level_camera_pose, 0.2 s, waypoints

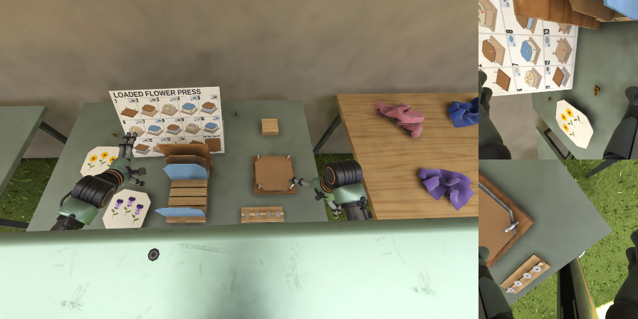R 278 707 195, 1 100 0, 77 -1 -64, 126, tips 0 -98 130, 12 96 133, -12 96 132. L -375 642 322, -1 67 74, 1 74 -67, 126, tips 0 96 131, 12 -95 133, -12 -95 134. Base. Camera 803, 0 89 45, 100 0 0
R570677299501600500577499436126t500500500i500500500m500500500 L406660330499567574501574433126t500500500i500500500m500500500 B500500500

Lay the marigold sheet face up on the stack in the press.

Ri500501499m500501499 Lm500500501 B509534501
